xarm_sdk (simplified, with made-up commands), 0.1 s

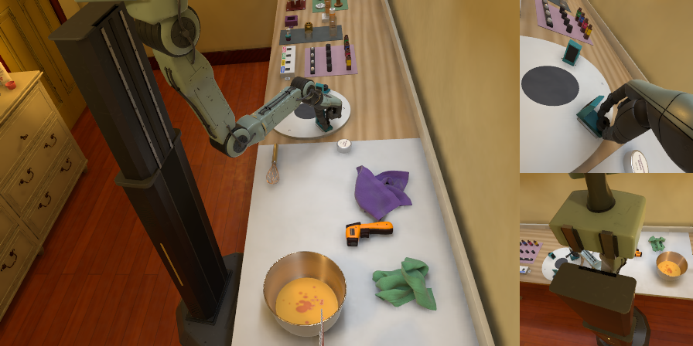R 359 484 35, 0 0 -100, 62 79 0, 4, tips 6 40 149, 35 73 150, 8 54 84, -14 50 75. Base. Camera 567 -818 1074, -27 67 -70, 96 25 -14
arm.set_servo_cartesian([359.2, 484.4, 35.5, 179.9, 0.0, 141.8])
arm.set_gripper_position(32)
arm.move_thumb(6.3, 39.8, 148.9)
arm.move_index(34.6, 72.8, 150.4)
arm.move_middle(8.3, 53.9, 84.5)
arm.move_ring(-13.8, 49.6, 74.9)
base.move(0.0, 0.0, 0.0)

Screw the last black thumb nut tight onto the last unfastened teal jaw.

arm.set_servo_cartesian([359.0, 484.4, 35.2, 179.9, 0.0, 141.7])
arm.set_gripper_position(17)
arm.move_thumb(3.2, 39.9, 148.4)
arm.move_index(36.7, 73.7, 149.9)
arm.move_middle(8.3, 53.9, 83.7)
arm.move_ring(-13.7, 49.6, 74.1)
